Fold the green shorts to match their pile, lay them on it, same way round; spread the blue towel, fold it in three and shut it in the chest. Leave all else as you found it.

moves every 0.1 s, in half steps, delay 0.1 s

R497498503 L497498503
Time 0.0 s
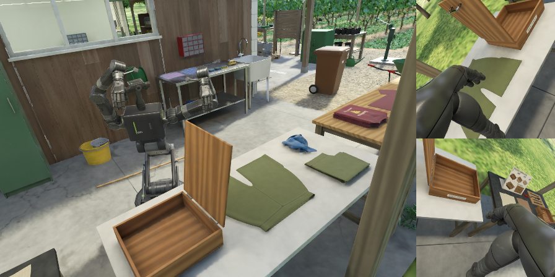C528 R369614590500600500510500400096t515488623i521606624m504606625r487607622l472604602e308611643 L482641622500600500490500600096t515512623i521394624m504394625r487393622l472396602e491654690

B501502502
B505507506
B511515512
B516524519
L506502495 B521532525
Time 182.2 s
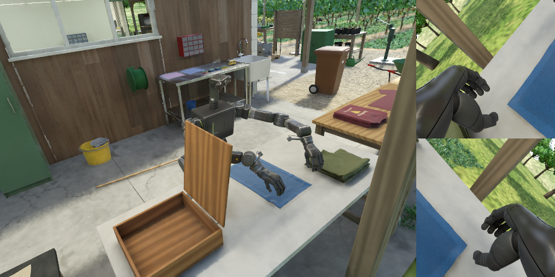C528 R568716504517598489583479447042t515518624i521575625m504576625r487575622l472578610e465675548 L631717550504598481481520596042t515482624i521425626m504425625r487424621l473422609e614687659

R476440518506504510500 L490440532510496502500
R475442524506504510500 L486442533510498502500
R474442528508504509500e493460504 L485442534511498504500
R474442531507504508500 L480442535511498504500
R472442535507504508500 L477442538513496502500
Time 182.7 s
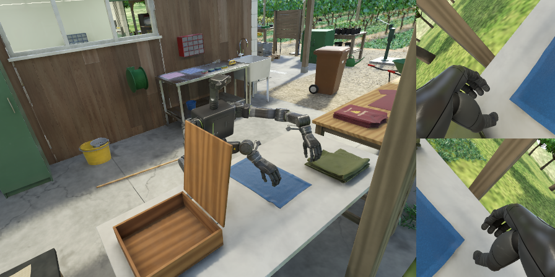C528 R563703509510599494582488444042t515518624i521575625m504576625r487575622l472578610e462666548 L629704558502599489479511597042t515482624i521425626m504425625r487424621l473422609e616679662

R470446539506504510500 L474444541511496501500
R470448542506504510500 L473446542510498502500
R470448544506504510500 L471448543511498504500
R472450548507502508500 L468450543511498504500
R469452550507502508500 L464454544511498504500
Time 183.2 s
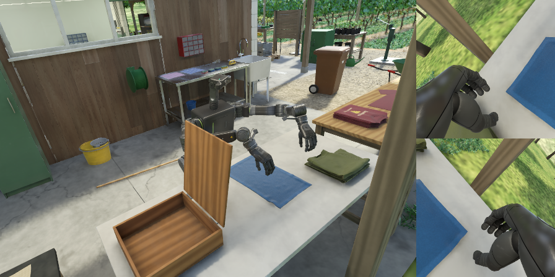C528 R556691519502600498581497441042t515518624i521575625m504576625r487575622l472578610e458659550 L623691567500600498476502597042t515482624i521425626m504425625r487424621l473422609e617672665

R469456550507504508500 L462456545510498502500
R468460551506504510500e488470508 L461458547510498502500e502486509
R469462553506504510500e489468509 L461460547510498502500e502470514
R469464553505502509500 L461464547510498502500
R472466553507502508500 L462466545510498502500
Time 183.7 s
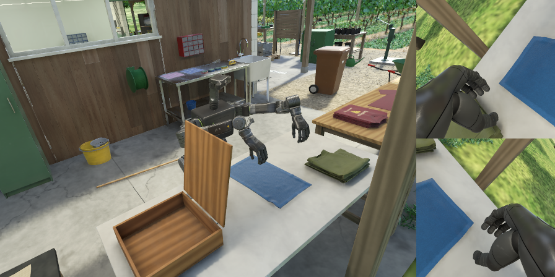C528 R549682530496600503579506439042t515518624i521575625m504576625r487575622l472578610e455653551 L615682578498600505474494597042t515482624i521425626m504425625r487424621l473422609e618666669

R473470552505502506500 L461470544510498502500
R474474549505502506500 L463474540508498503500
R474476546505502506500 L463476537507498502500
R475478542505502506500 L465478536507498502500
R480482535 L471482530
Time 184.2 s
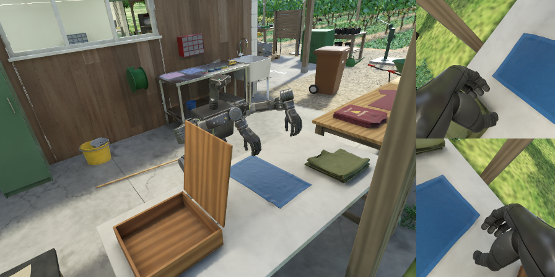C528 R542676542491599508578512438042t515518624i521575625m504576625r487575622l472578610e452649553 L606676588497599512473488595042t515482624i521425626m504425625r487424621l473422609e618663672

R488490523 L483488520
R495496510
L498498501
hold
hold
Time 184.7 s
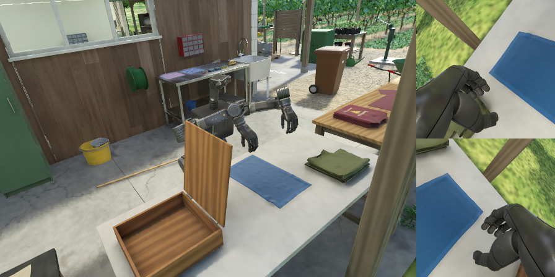C528 R541675545490599509577513438042t515518624i521575625m504576625r487575622l472578610e451648553 L603674591496599513472486595042t515482624i521425626m504425625r487424621l473422609e618662673

hold
hold
R498496504
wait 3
R508506491500502500500t500504500i500496500m500496500r500496500l500497500 L504506489t500496500i500504500m500504500r500504500l500503500
R516514479i499499500m500499500l500496500e513502500 L509514477500498500500t500493499i500504499m500502499l500504500
R524524469500502500500t501514498i499494500m500497500r500497500 L514522464t500498500i500502500m500502500r500501500l500501500
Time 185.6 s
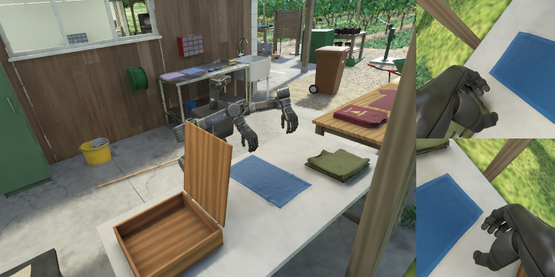C528 R541675545490599509577513437038t515520624i521573625m504574625r487573622l472576610e453649553 L604675590496599513472486595038t515480624i521427626m504427625r487426621l473424609e618663671

R527526467499502498500t500501500i499500500m499500500 L515524459499498498500t500497500i500503500m500501500r500501500l500502500
R529528467t500509498i500495499m500496499 L516526457497496497500t501489498i500507499m500504500l500501500
R530530464497502497500t499495501i501501500m500499500 L516530457496496498500t500499500i500501500m500501500
R531532463 L518532456497496500500t499503500i500497500e492510475
R533536461497504497500i500502501 L518536453497496500500t499506501
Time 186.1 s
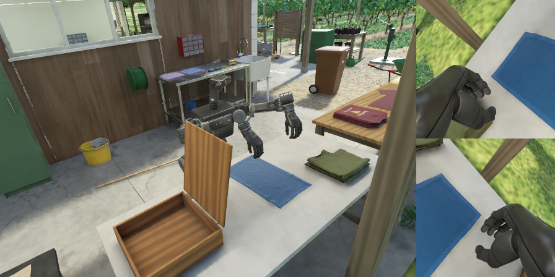C528 R548682536491599508576512436029t515526624i521570625m504571625r487572622l472574610e458652552 L608682579496599512470487594027t516473623i521432625m504430625r487428621l473426609e616665665

R534538460 L516538452496496498500i500498500
R534542460499504498500 L519544452496496498500
R536544459497504497500 L519544452496496498500
R534548460 L519546452496494498500
R533550461496502498500e537524500 L518548453
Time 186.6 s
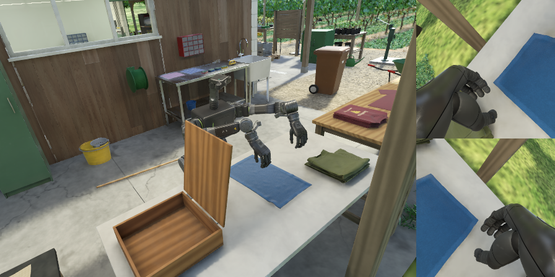C528 R557692527492599507574510434034t515523624i521571626m504571625r487572622l472574610e466658551 L613692568496599510467489594034t515477624i521429625m504429625r487428621l473426609e613669658

R534552463496502498500e537522503 L516552454497496497500
R533552464497504497500 L516554454496496498500
R531554465497504497500 L515554456496494498500
R529556467497504497500 L517556459496494498500
R529554470 L516554460496494498500
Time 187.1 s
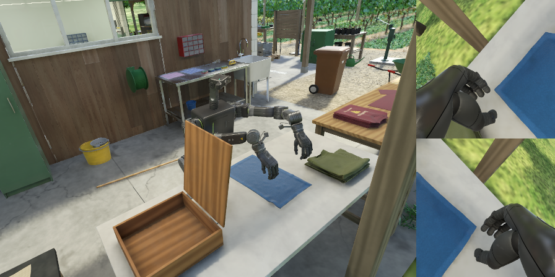C528 R565705517494600506573508432034t515523624i521571626m504571625r487572622l472574610e474664552 L617705556497600508463492593034t515477624i521429625m504429625r487428621l473426609e610675651

R528554471497504497500 L514554464
R528554474497504497500 L513554466496496498500
R525556476497504497500 L510554468497496497500
R523554478 L511554470496494498500
R523554480497502497500 L509554471
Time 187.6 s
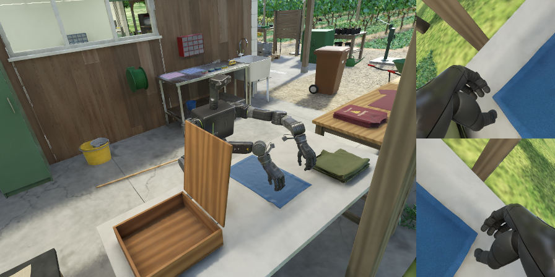C528 R572718510496600504571506430034t515523624i521571626m504571625r487572622l472574610e482672553 L620718547498600505460494591034t515477624i521429625m504429625r487428621l473426609e605681644

R518554482 L509554474497496500500e477518473
R518554484496504498500e533528514 L507554478499496498500
R515552484 L507550481
R514550488 L504548483499496498500
R511548491499502498500 L504546486
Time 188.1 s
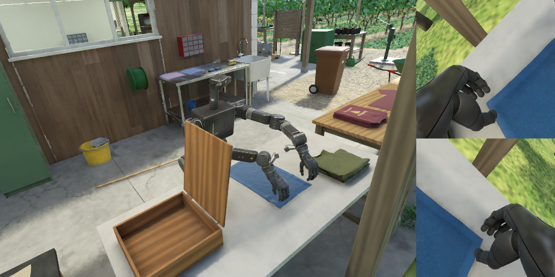C528 R576731506497600503570504429034t515523624i521571626m504571625r487572622l472574610e490679556 L623731541498600504457495590034t515477624i521429625m504429625r487428621l473426609e600685639

R509542492 L502542487496496498500
R508536493499502498500 L504536489
R505522496 L502522496
L500508500
hold
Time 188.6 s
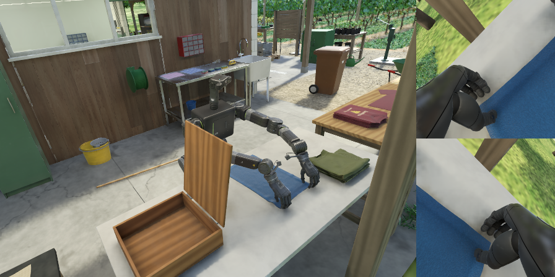C528 R579740504497600502569504428034t515523624i521571626m504571625r487572622l472574610e494684559 L624740538499600503455497589034t515477624i521429625m504429625r487428621l473426609e597689636

hold
hold
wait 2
R498500504 L497500503
R498502504 L497502503
R498506504 L497506503
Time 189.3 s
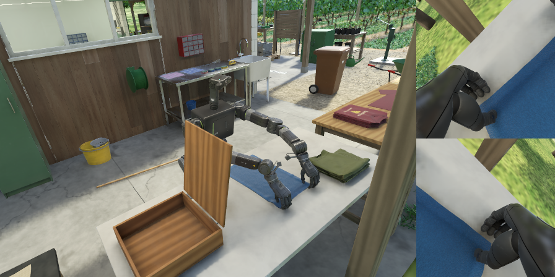C528 R579740504497600502569503428034t515523624i521571626m504571625r487572622l472574610e494684559 L624740538499600502455497589034t515477624i521429625m504429625r487428621l473426609e597689636

R497506503 L498506504
R497506503 L498506504
R495506504 L498506504
L497506503
R497506503t501499500 L498506501
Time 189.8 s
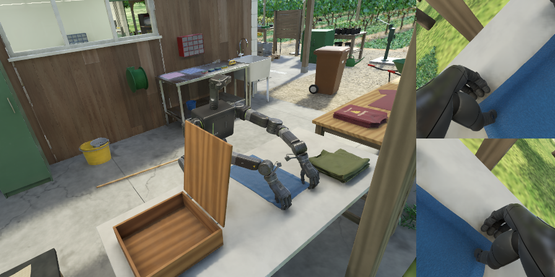C528 R579741504498600502569503428033t515523624i521571626m504571625r487572622l472574610e494684559 L624741538499600502455497589033t515477624i521428625m504429625r487428621l473426609e597690636

L498508501t500502501
hold
R497508503500500500500
L498506504
hold
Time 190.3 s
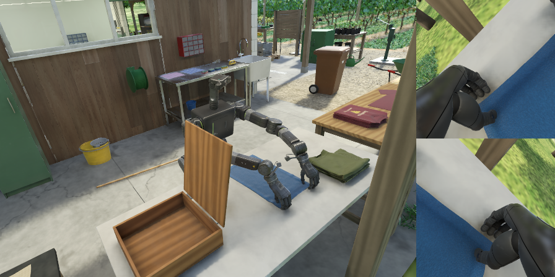C528 R579742504498600502569503428033t515523624i521571625m504571625r487572622l472574610e494685559 L624741538499600502455497589033t514477624i521429625m504429625r487428621l473426609e596690636

Rt501498501
Lt501503500
hold
Lt502504501
R498506504t500504500i500495500m500496500r500495500l501495500 L498506504501500502500t501497500i500504500m500505500r500504500l500504500
R497506505503500503500t500505500 L497506505504500502500
R495506507504500505500i500494500m500496501r500495500l500496500 L497506505505500503500t500496500i500504500m500505500r500505500l500504500
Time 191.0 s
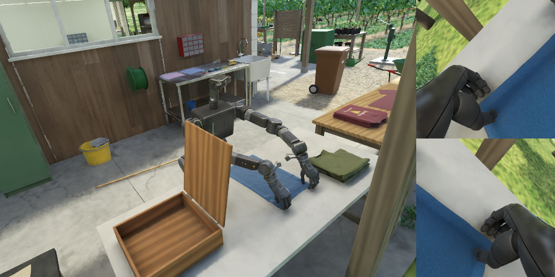C528 R579741504497600503569504428029t514525625i521568626m504569625r487568622l473570610e494685559 L623741539498600503455496589029t515475624i521431625m504432625r487431621l473429609e596690635

R494506505504500505500t501505500i500494500m500496501r500495500l500495500 L495506507507500502500i500504500m500505500r500504500l500505500
R492506507504500505500t501505500i500494500m500495500r500495500l500494500 L497506508507500502500t500497500i500504500m500505500r500504500l500505500
R492506507505500506500t500505500i500493500m500494500r500495500l500494500 L495508510507500502500t500496500i500504500m500505500r500504500l500505500
R492506509505498506500t500505500i500493500m500494500r500495500l500494500 L495506510508500503500t500496500i500504500m500505500r500504500l500506500
R494506508505498506500t500505500i500493500m500494500r500495500l500494500 L493506511508500503500t500496500i500505500m500505500r500504500l500506500
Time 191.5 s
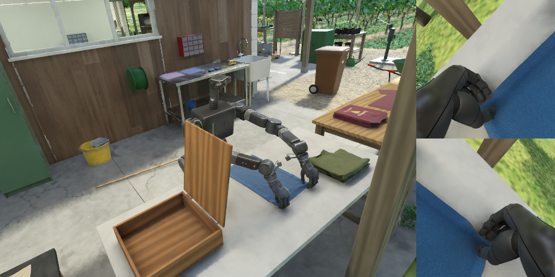C528 R578741505494600506569508428014t515531625i521560626m504561626r487560622l472562610e496684560 L623741539496600507455492589018t515470624i521434625m504440625r487438621l472436609e594689634

R492506509505500506500t500505500i500493500m500494500r500495500l500494500 L493506511508500503500t500496500m500505500r500505500l500506500
R491504508505500506500t500506500i500493500m500494500r500495500l500494499 L493506511508500503500t500496500i500505500m500505500r500505500l500506500
R492504509505500506500t500506500i500493499m500494500r500494500l500494499 L496506511508500503500t500496500i500504500m500505500r500505500l500506500
R492506509505498506500t500506499i500492498m500494499r500494500l500494500 L496506511508500503500t500496500i500504500m500505500r500505500l500506500
R494506508505500506500t500508499m500493499r500494500l500495500 L495504510t500496500i500504500m500505500r500505500l500506500
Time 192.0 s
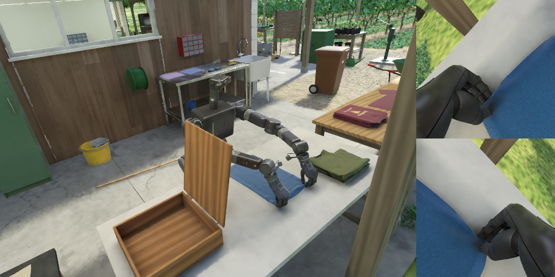C528 R577741506490599510569514429002t515536625i521553627m504553626r487552622l472552609e498684561 L622741541494599512455486588005t515465624i521442625m504447626r487445622l472446610e592688632

Rt500509498m500497499r500495500 L497504508504500502500t500496500i500504500m500506499r500505500l500505500
Rt502521493i498487495m500495497 Lt501495500i500504500m500506499r500505500
Rt503532486i497481492m501491495 Lt501497500i500505500r500505500
Rt504535484i497479491m501490495 L497506505t501498499i500505500m500502499
Li500506500
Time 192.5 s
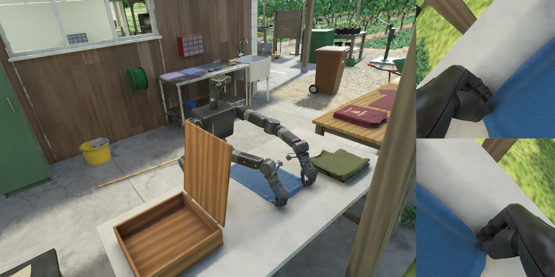C528 R576741506489599511568516429000t515538625i524552626m504552626r487547622l472549609e500684563 L622741541493599513455485588003t515465625i521446626m503450627r487453622l472451610e591687631

Li500507499
Lt501490497i500504498m501504498
Lt502478493i499509496m501507497
L497506505t503469487i498514493m501510495
R495506504 Lt504467485i498516492
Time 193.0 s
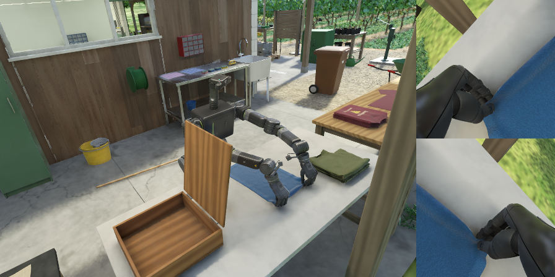C528 R576741506489599511568516429000t514538625i523552626m504552626r487547622l472549609e500684563 L622741541493599513455485588000t515464625i520448626m503450626r487453622l472451610e591688631

hold
hold
Li493514493
Lt501470486i492513494
Li494515494
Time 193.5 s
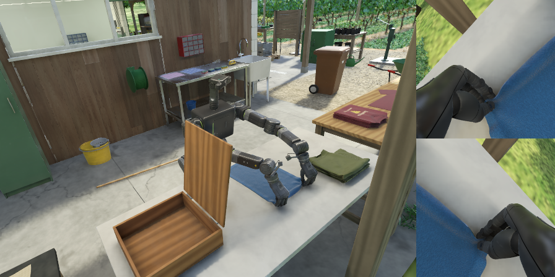C528 R576741507489599511568515429000t514538625i523552626m504552626r487547622l472549609e500684562 L621741541493599513455485588000t515461624i522448625m503453625r487453622l472451610e591688631

L502506506i497517493m502508496
hold
Lt502470486
R497504503
R497496503499500498500 L497496505
R495486504 L497486505499500498500
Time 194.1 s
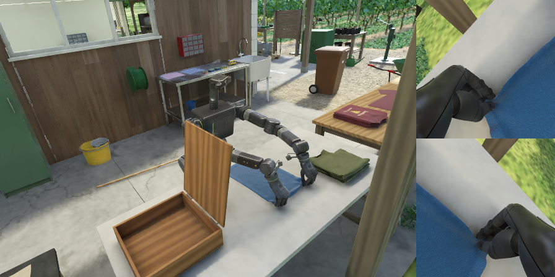C528 R576741507489599511568515429000t514538625i523551626m504552626r487547622l472549609e500684562 L622741541493599513455485588000t517461624i526449626m502453625r487453622l472451610e592688632

R493474504497498497500t505534484m501489494 L495476507497500497500
R492466507496498495500 L494466508495500497500
R492460509495500494500 L493462511495500497500
R491462511496500493500 L493462511495500497500
R491464511496500493500 L492464509495500497500
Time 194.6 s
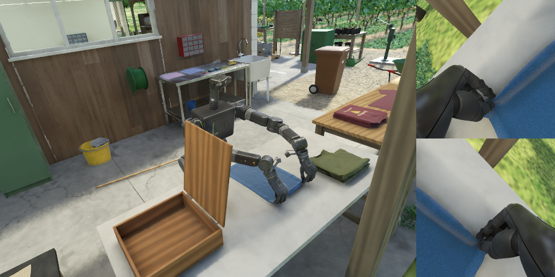C528 R575735507492599508569511429000t514538625i523552626m503552626r487547622l472549609e491680557 L621735542495599510455489589000t517461624i526449626m502453625r487453622l472451610e598686637

R491464511495500494500 L492464512493500498500
R489462515495500494500 L489462515492500497500
R486460517493500495500 L487460519490500495500
R483460523493500492500e457476484 L483460523490500495500
R480458525492500491500 L480460525490500495500
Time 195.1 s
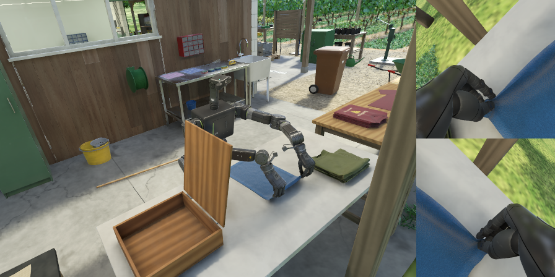C528 R573726510497600503570504428000t514538625i523552626m503552626r487547622l472549609e482676553 L619726545499600504455496589000t517461624i526449626m502453626r487453622l472451610e605685644

R477460528492500491500 L478460530490500495500
R474462531491500492500 L476462531490500495500e528488539
R473466533491500492500 L475466532489500496500
R473468536492500491500 L475470535489500496500
R473474536492500491500 L473474536488500495500
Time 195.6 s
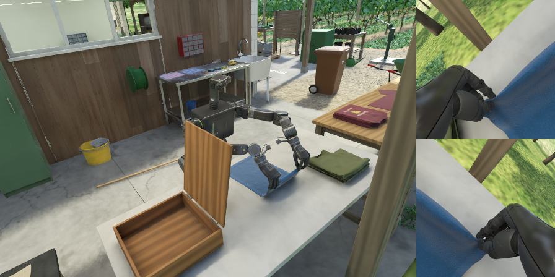C528 R568718517505600496569494428000t514538625i523552626m503552626r487547622l472549609e469671549 L614718552503600495454506589000t517461624i526448626m502453626r487453622l472451610e612683654

R472478538492498491500 L472478538489500493500m503509495
R469480540489498491500e454486495 L469482540489500493500
R467482541489500491500 L467482541488500495500
R464484544489500491500 L467484544486500493500
R464490544491500489500 L465490546486500493500
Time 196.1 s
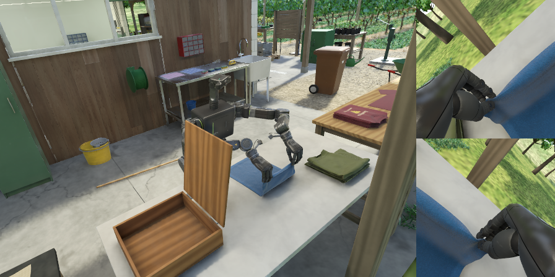C528 R561714526513598487569482430000t514539625i523552626m503552626r487547622l472549609e458668548 L607714561508598484455518587000t518461624i526448626m506451626r487453622l472451610e617683664

R464494544491500489500 L467496544489500493500
R466498543491500489500 L466498543488502495500
R467504544491500492500 L466502543488502495500
R467508544491500492500 L467508544489500493500e510512533
R467514544491500492500e472512501 L467514544490500495500e508512530
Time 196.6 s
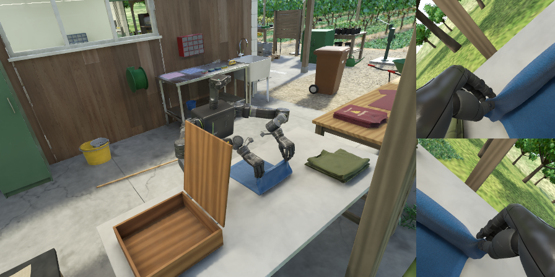C528 R554714535520596480567471431000t514539625i523552626m503552626r487547622l472549609e449671547 L600714570513596474456529585000t518460624i526448626m506451626r487453622l472451610e620687673

R467518541492500491500e472514501 L468518543490500495500e506516529
R469520540492500491500e476516500 L469520540490500495500e503520529
R470524539492500491500e479522500 L472522538489500493500e504522526
R473524536492500494500 L472522535490500495500
R473524533492500494500 L475526535490500495500
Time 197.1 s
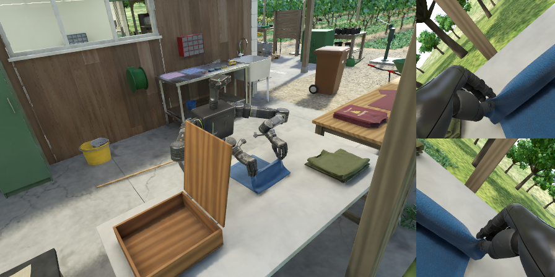C528 R547719544527592473564462434000t514539625i523552626m503552626r487547622l472549609e443675547 L593719579518593466458538582000t518460624i526448626m506451626r487453622l472451610e621691680

R475524532492500494500 L476526531492500497500
R476530531495500494500 L478528530492500497500
R478532527495500494500 L479530528493500495500
R480532525495500494500 L481534527493500495500
R483532523493500495500 L483534523493500495500
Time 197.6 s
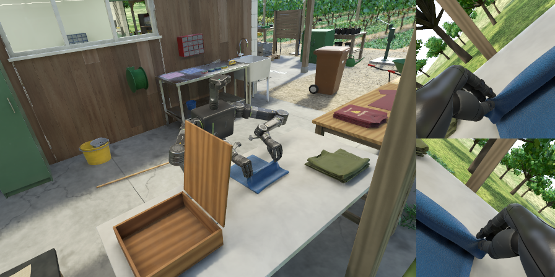C528 R542726550532589469562455436000t513539625i523552626m503552626r487547622l472549609e440682548 L588726585521590461459545580000t518460624i526448626m506451626r487453622l472451610e620697684

R484532521493500495500 L483532520495500497500
R486532517e498522501 L486530517495500497500
R487530516497500497500e498518501 L487530516e496516511
R490528513e500516503 L490528513e498514510
R492526512499500498500e500520503 L492528512497500500500e497512508
